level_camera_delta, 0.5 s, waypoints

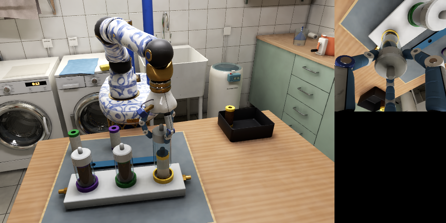R -26 428 656, -1 100 0, -47 0 88, 51, tips 0 -32 146, 29 17 146, -30 17 146. Base. Camera 1507, -1 47 88, 100 2 0

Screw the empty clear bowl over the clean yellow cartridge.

R500532499500500500485t500520493i475485489m524487489 B500500500
